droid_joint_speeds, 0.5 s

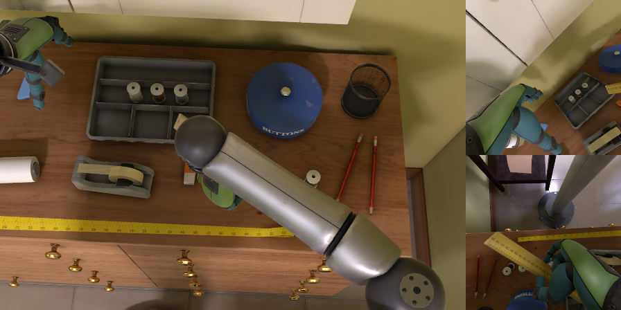R joints 88 12 -91 100 79 -99 -84, 490 -9 156, 69 -23 -68, -70 1 -71, 18, tips 17 23 107, 18 68 108, 6 45 63, -10 43 57, -22 41 52. L joints -10 111 27 134 81 -76 75, 419 329 309, 0 0 -100, -94 -34 0, 96, tips 15 12 123, 21 -106 124, 4 -106 125, -13 -107 122, -28 -104 102. Camera 215 -137 1035, 31 19 -93, 55 -84 1

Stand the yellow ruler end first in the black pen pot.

[0.18, -0.03, -0.19, 0.07, -0.30, -0.03, -0.41, 0.97, 0.000, 0.000, 0.000, 0.000, 0.000, 0.000, 0.000, 0.000, 0.000, 0.000, 0.000, 0.000, 0.000, 0.000, 0.000, 0.00, 0.00, 0.00, 0.00, 0.00, 0.00, 0.00, 0.00, 0.000, 0.000, 0.000, 0.000, 0.000, 0.000, 0.000, 0.000, 0.000, 0.000, 0.000, 0.000, 0.000, 0.000, 0.000]
